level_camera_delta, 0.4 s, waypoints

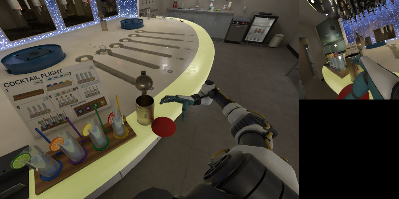R 118 487 447, -62 39 -68, -78 -43 46, 96, tips 15 -24 116, 21 118 117, 4 119 118, -13 119 114, -28 114 95. Base. Head -35 41. Camera 595, 0 67 74, 100 0 0

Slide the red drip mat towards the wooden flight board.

R521519450543466504500t500500500i500500500m500500500r500500500l500501499 B500500500 E501500
